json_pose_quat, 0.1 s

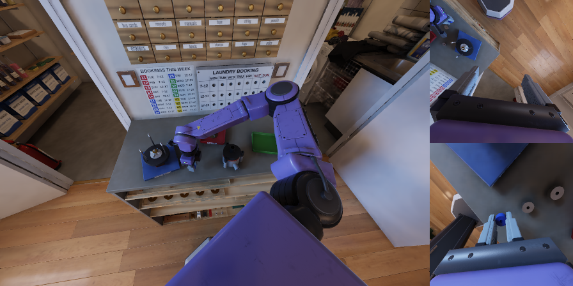R 440 -192 38, 0 0 -100, 61 -79 0, 23. L 540 171 484, 0 0 -100, 0 100 0, 94. Base. Head -40 50. Camera 109 -49 629, 49 -41 -77, -64 -77 0
{"right": {"position": [0.440, -0.192, 0.038], "rotation": [0.000, 0.946, 0.325, -0.001], "gripper": 0.023}, "left": {"position": [0.540, 0.171, 0.484], "rotation": [0.000, 0.000, -1.000, 0.000], "gripper": 0.094}, "base": [0.000, 0.000, 0.000], "head": [-0.697, 0.880]}

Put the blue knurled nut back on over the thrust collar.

{"right": {"position": [0.446, -0.188, 0.094], "rotation": [0.000, 0.833, 0.553, -0.001], "gripper": 0.000}, "head": [-0.695, 0.880]}
